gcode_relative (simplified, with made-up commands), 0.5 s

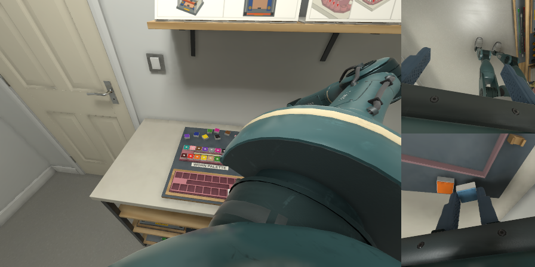R 66 -786 64, -19 -27 -94, 82 -58 0, 27. L 347 350 357, 0 0 -100, 0 -100 0, 110. Base. Head -52 41. Camera 81 -66 590, 47 -59 -66, -78 -62 0

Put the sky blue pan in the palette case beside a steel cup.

T1 G91 G1 X41.2 Y114.3 Z10.4 A0.3 B2.2 C-6.7 S0.0
